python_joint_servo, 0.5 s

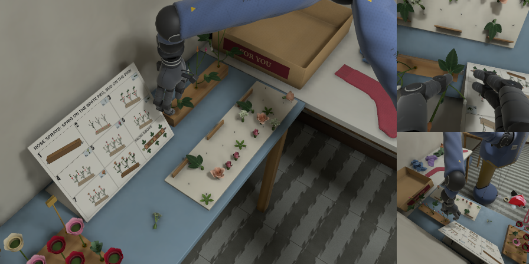R joints 0 115 -26 84 -65 25 44, 482 -966 162, 1 -5 -100, 76 65 -2, 44, tips 0 -34 176, 15 32 178, -15 32 178. Torso joints 622. Base. Camera 730 -60 1183, -22 -58 -78, -94 35 0
arm.servo_j([-0.005, 2.008, -0.455, 1.465, -1.138, 0.429, 0.772])
arm.gripper.move(0.044)
arm.move_thumb(0.000, -0.034, 0.176)
arm.move_index(0.015, 0.032, 0.178)
arm.move_middle(-0.015, 0.032, 0.178)
torso.move(0.622)
base.move(0.000, 0.000, 0.000)

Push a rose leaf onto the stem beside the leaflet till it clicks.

arm.servo_j([-0.004, 2.000, -0.460, 1.469, -1.133, 0.420, 0.775])
arm.gripper.move(0.045)
arm.move_thumb(0.000, -0.035, 0.177)
arm.move_index(0.015, 0.033, 0.177)
